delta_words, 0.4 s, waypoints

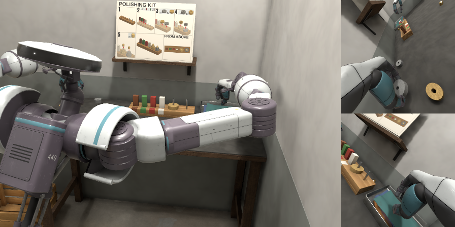R 291 659 1597, -7 92 37, -27 -38 88, 25, tips 21 35 153, 30 80 155, 5 81 154. L -573 715 1793, -4 98 18, -98 0 -20, 50, tips 21 -22 153, 30 -92 155, 6 -93 154. Base. Camera 1582, 1 43 91, 100 -3 0

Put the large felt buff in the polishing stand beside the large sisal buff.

R right 0t500500500m501501500 L right 112 up 43 near 85 ccw 13 close 15t500495499i500503499m500502500 B500500500
